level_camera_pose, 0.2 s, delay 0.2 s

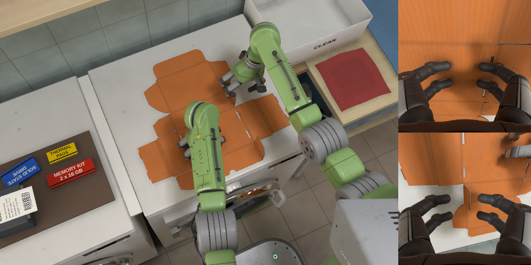R 129 1192 624, -19 98 -8, -89 -21 -40, 45, tips 18 -31 131, 18 30 131, -18 30 131, -18 -31 131. L 12 1274 456, 0 100 1, -91 1 -41, 46, tips 18 31 131, 18 -31 130, -18 -30 130, -18 31 130. Base. Camera 1274, 0 93 37, 100 0 0
R532798406481598492411479460045t500500500i500500500m500500500r500500500 L503818364500600501409501459046t500500500i500500500m500500500r500500500 B500500500

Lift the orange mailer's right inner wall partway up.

R555805402482598492410481460045r500500501 L503823363501600501409502459052t500503503i500497504r500502504
